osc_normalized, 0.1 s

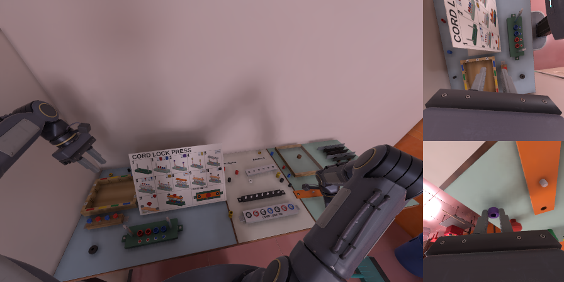R 298 -632 29, -21 -37 -91, 87 -50 0, 23. L 502 329 305, -7 -33 -94, -98 21 0, 31. Base. Camera 57 -16 735, 76 -14 -64, -18 -98 0

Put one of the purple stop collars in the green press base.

[0.037, 0.091, 0.095, 0.000, 0.000, 0.000, 1.00, 0.000, 0.000, 0.000, 0.000, 0.000, 0.000, 0.43, 0.000, 0.000, 0.000]
